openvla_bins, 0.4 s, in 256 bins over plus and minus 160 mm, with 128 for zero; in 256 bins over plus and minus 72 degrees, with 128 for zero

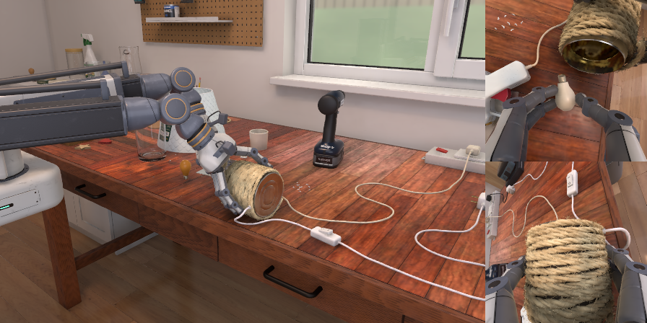R 20 56 904, 68 67 29, -56 73 -39, 110, tips 0 -63 146, 12 64 147, -12 64 148. L -61 26 1010, 39 92 1, -46 20 -87, 25, tips 0 21 145, 12 -20 146, -12 -21 146. Camera 422, 0 -94 -33

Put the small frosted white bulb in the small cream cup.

128 128 128 128 128 128 192 128 128 128 128 128 128 128 128 128 136 81 178 149 154 137 21 128 128 128 128 128 128 128 128 128
